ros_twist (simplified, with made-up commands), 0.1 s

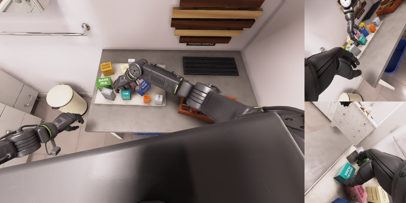R 485 68 86, 0 0 -100, 17 99 0, 58, tips 13 4 105, 20 75 105, 5 74 105, -8 34 56, -18 33 50. L 323 284 140, 8 -6 -99, -78 61 -10, 12, tips 13 -26 105, 20 -52 105, 6 -51 105, -9 -34 56, -18 -33 50. Base. Head -12 66. Camera 111 -9 728, 40 -8 -91, -20 -98 0

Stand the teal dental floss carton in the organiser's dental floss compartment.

right_twist: {linear: {x: 0.000, y: 0.000, z: 0.000}, angular: {x: 0.00, y: 0.00, z: 0.00}}
right_gripper: {position: 0.058}
right_thumb: {thumb_x: 0.000, thumb_y: 0.000, thumb_z: 0.000}
right_index: {index_x: 0.000, index_y: 0.000, index_z: 0.000}
right_middle: {middle_x: 0.000, middle_y: 0.000, middle_z: 0.000}
right_ring: {ring_x: 0.000, ring_y: 0.000, ring_z: 0.000}
right_little: {little_x: 0.000, little_y: 0.000, little_z: 0.000}
left_twist: {linear: {x: 0.000, y: 0.000, z: 0.000}, angular: {x: 0.00, y: 0.00, z: 0.00}}
left_gripper: {position: 0.012}
left_thumb: {thumb_x: 0.000, thumb_y: 0.000, thumb_z: 0.000}
left_index: {index_x: 0.000, index_y: 0.000, index_z: 0.000}
left_middle: {middle_x: 0.000, middle_y: 0.000, middle_z: 0.000}
left_ring: {ring_x: 0.000, ring_y: 0.000, ring_z: 0.000}
left_little: {little_x: 0.000, little_y: 0.000, little_z: 0.000}
cmd_vel: {linear: {x: 0.000, y: 0.000}, angular: {z: 0.00}}
head: {pan: 0.00, tilt: 0.00}
